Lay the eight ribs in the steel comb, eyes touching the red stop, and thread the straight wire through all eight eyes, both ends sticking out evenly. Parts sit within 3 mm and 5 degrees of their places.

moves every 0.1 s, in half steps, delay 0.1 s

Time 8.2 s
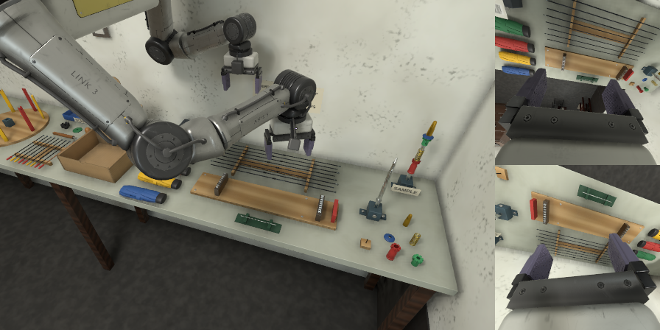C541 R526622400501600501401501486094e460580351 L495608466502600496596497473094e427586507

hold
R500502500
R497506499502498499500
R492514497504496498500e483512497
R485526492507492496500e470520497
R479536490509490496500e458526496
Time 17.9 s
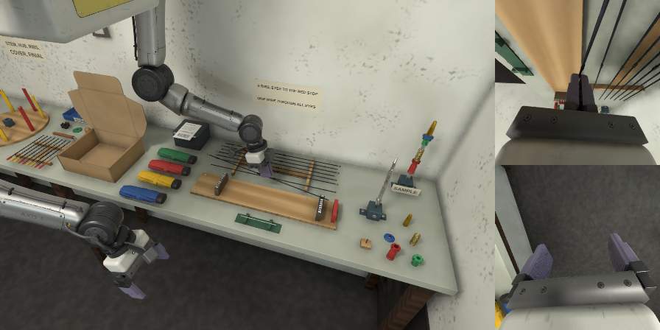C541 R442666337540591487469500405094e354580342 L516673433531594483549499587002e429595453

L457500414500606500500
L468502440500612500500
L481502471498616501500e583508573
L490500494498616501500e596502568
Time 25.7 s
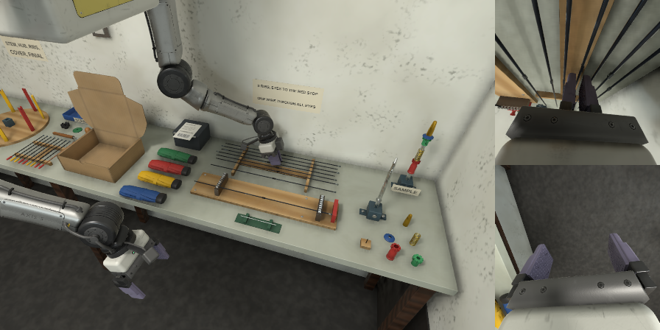C541 R442666336540591487469500405094e354580342 L527684464534594489531500595010e443597464

hold
hold
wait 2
L500486500
L498474496
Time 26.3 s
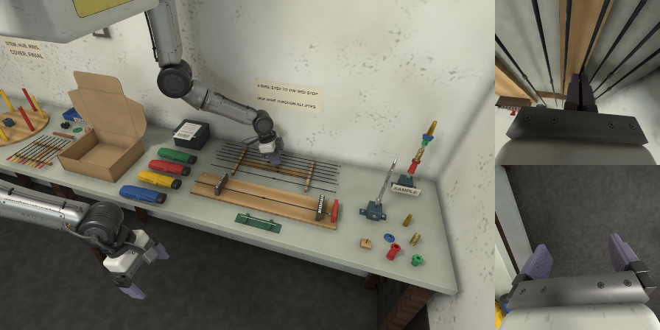C541 R442666336540591487469500405094e354580342 L527684464534594489531500595002e443597464

L494462483500502500500
L485456465500510500500e463498489
L473460431500528500500e459496494
L459470404500548500500e461496497
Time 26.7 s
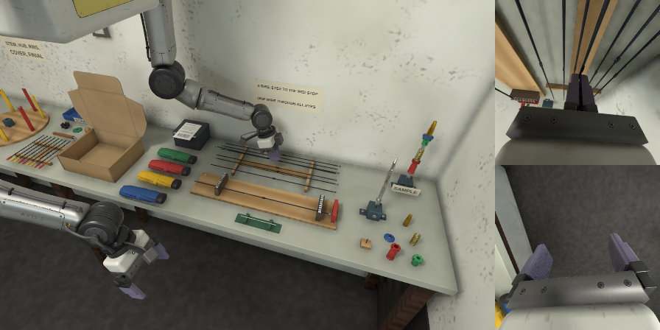C541 R442666336540591487469500405094e354580342 L525675458533594487537499593002e437597462

L451484383500572500500e476498514
L449496378498592501500e498502532
L448500381498606501500e521504539
L448500385498612501500e544504534
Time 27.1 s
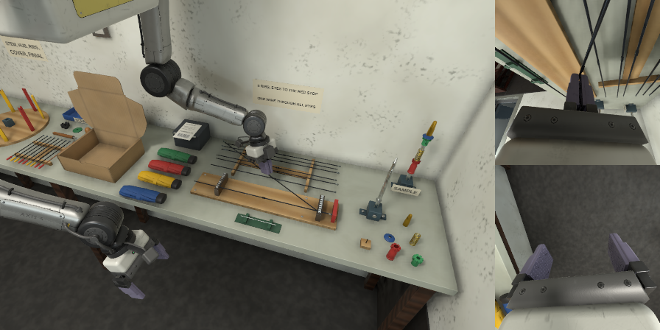C541 R442666337540591487469500405094e354580342 L515672433521594472582499558002e432596464

L457500408498614501500e563502533
L467502438498616501500
L480500472500614500500
L490500494500614500500
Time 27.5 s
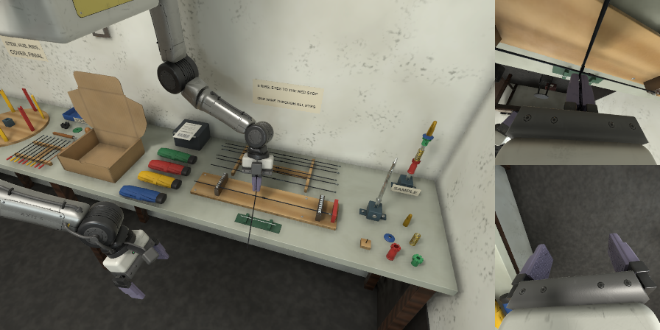C541 R442666337540591487469500405094e354580342 L506672415492593465597499477002e444597471

L496500504501614502500
L498500510501614502500
L499500512502614504500
L499500512502610504500
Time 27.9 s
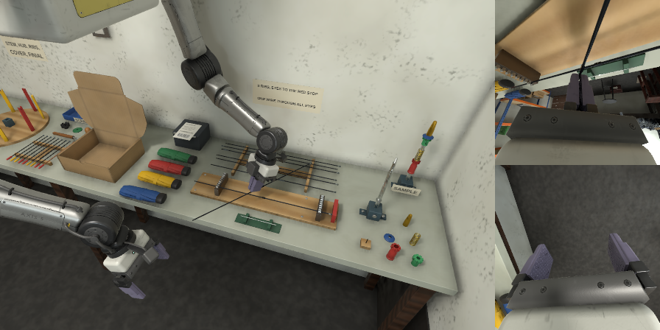C541 R442665336540591487469500405094e354580342 L504672416469594483546500411002e462595474

L502500508500598504500
L501500506499584503500
L503498505499560503500
L502500504501534502500
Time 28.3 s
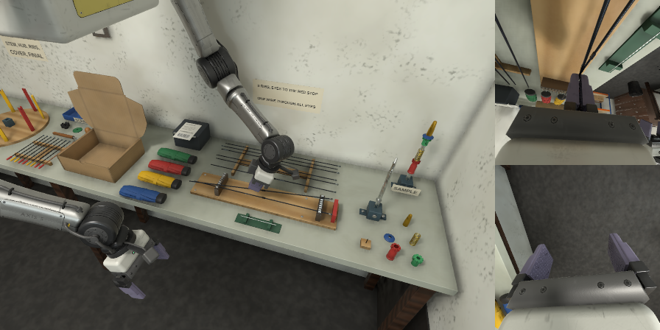C541 R442665336540591487469500405094e354580342 L504672418463593508479500402002e475592470

L501500502500516500500
hold
L500500500500500500500
hold
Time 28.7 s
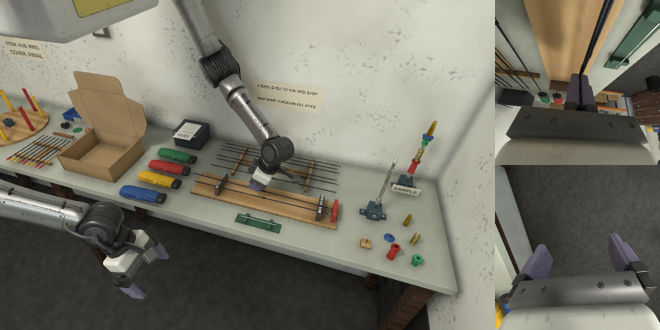C541 R442666337540591487469500405094e354580342 L504672418464593512468500405002e477591469

hold
hold
hold
L500510500
L500520500
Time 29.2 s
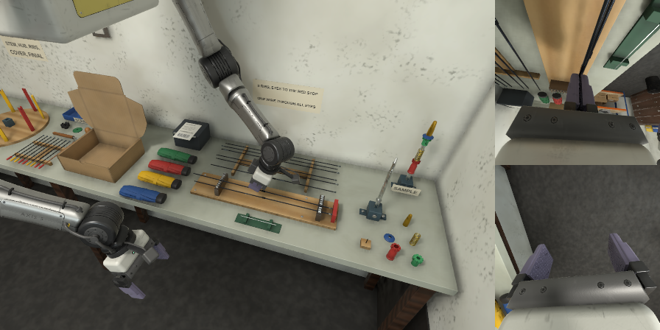C541 R442666337540591487469500405094e354580342 L504672418464593512469500405002e477591469

L499520498
L499514498
L502510499
L504506500
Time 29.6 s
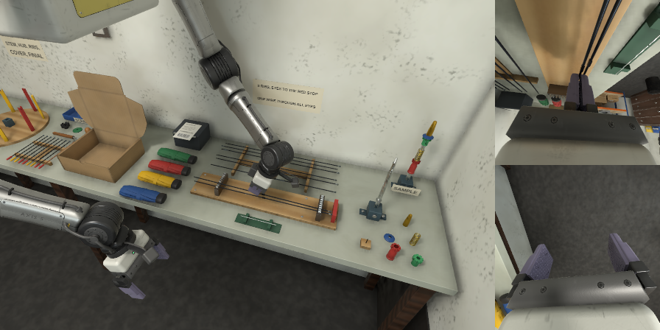C541 R442666336540591487469500405094e354580342 L504676418464592512469500405002e477591467

L506502499
L505500497501500502510
L505498497501500502506
hold
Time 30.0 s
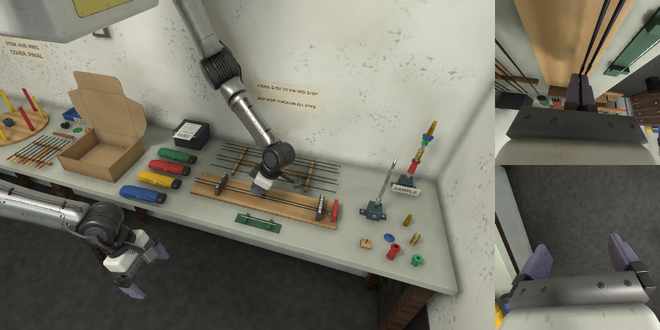C541 R442666337540591487469500405094e354580342 L505677417463592512469500405002e478591465

hold
hold
hold
hold
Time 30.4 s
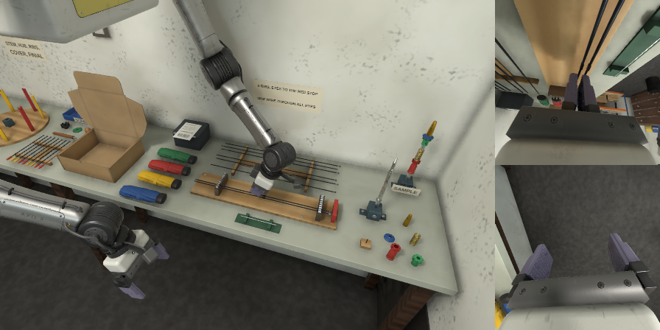C541 R442666337540591487469500405094e354580342 L506676417463592512469500405006e478590465

hold
L498494501500500500507
L500488500500498500500
L500486500503490496500
L500486500505480493500
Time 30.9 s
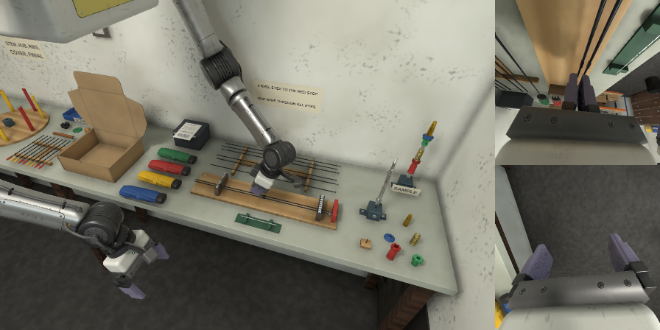C541 R442666336540591487469500405094e354580342 L506676417463592512469500405006e478591466

L500490500511462486500
L502498499516442479500
L504502498517420471500e464512513
L504502498518404469500
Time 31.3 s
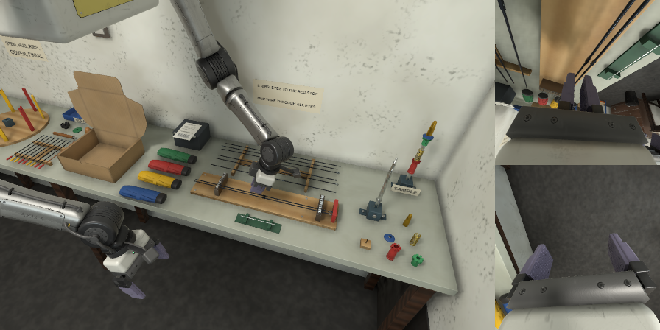C541 R442666337540591487469500405094e354580342 L506673417470595510497510401013e474592469

L506502504515396468500
L509502509509394469500
L517500530505394469500
L527500554501394470500
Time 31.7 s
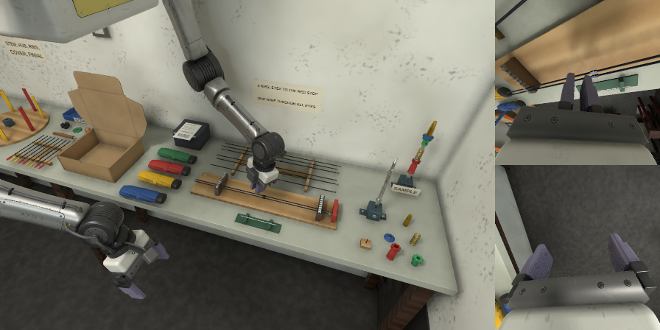C541 R442665336540591487469500405094e354580342 L508674418487599505568512428013e462595470

L538500582496392473500e440506532
L544500599489392474500e445502534
L550500609485394474500e448500526
L550502611480394477500e453500512
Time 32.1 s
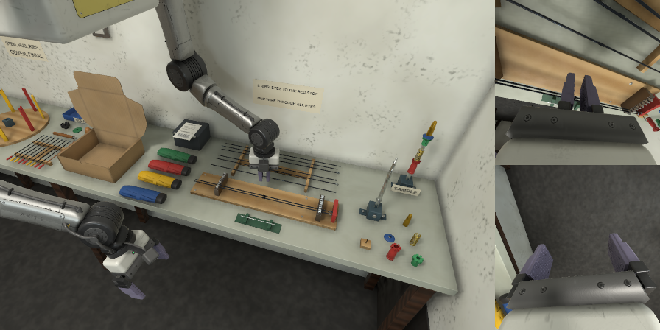C541 R442666336540591487469500405094e354580342 L515673434506600499600494500013e449597476

L550506611474394479500e465500502
L550510609471398481500e479500495
L545514600471412483500e492502475
L537516584473428486500e505504464
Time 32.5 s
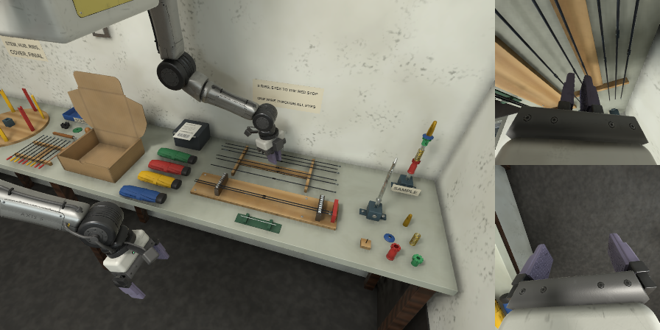C541 R442665336540591487469500405094e354580342 L526674458525597494568487572013e442596477

L526516556479448490500e513502467
L517512534487468495500e514502471
L509508513495486498500e510502479
hold
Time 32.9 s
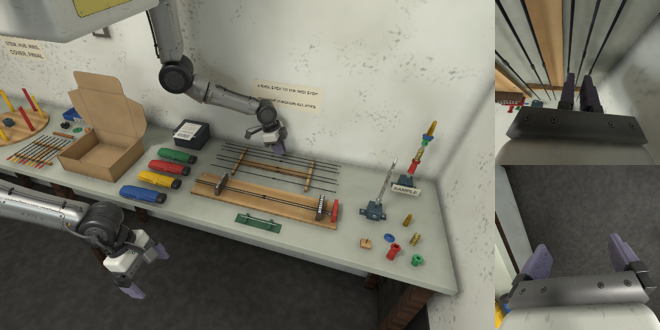C541 R442665337540591487469500405094e354580342 L531677472535593492535495594013e443597471

hold
hold
hold
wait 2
L500512500
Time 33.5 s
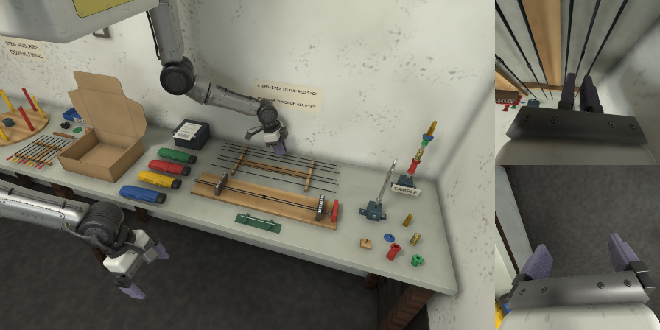C541 R442666336540591487469500405094e354580342 L532678473535593492531496595013e444597470

L500524500
L500526500
L500520500
L500514500
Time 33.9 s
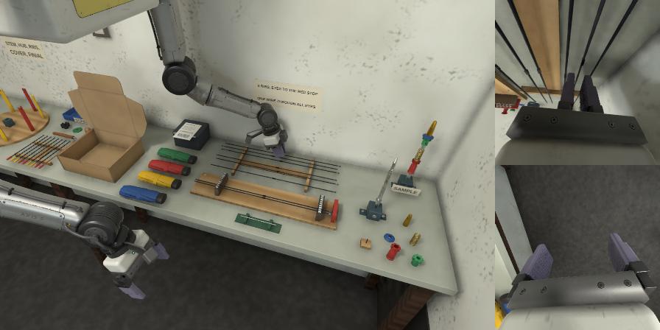C541 R442666336540591487469500405094e354580342 L532682473535593492532496595013e446597470

hold
hold
L500500500499500498487
hold
